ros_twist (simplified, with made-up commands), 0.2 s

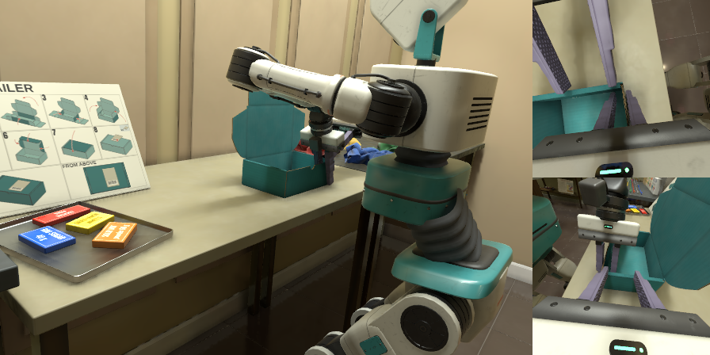R 388 -111 96, 0 85 -53, 100 0 0, 60. L 348 -76 18, 1 -34 -94, -100 0 0, 24. Base. Camera -286 968 334, 62 -74 -26, -75 -66 8

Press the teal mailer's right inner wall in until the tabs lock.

right_twist: {linear: {x: 0.000, y: 0.075, z: 0.012}, angular: {x: 0.00, y: 0.00, z: 0.00}}
right_gripper: {position: 0.060}
left_twist: {linear: {x: -0.003, y: -0.002, z: -0.005}, angular: {x: 0.00, y: 0.00, z: 0.00}}
left_gripper: {position: 0.024}
cmd_vel: {linear: {x: 0.000, y: 0.000}, angular: {z: 0.00}}
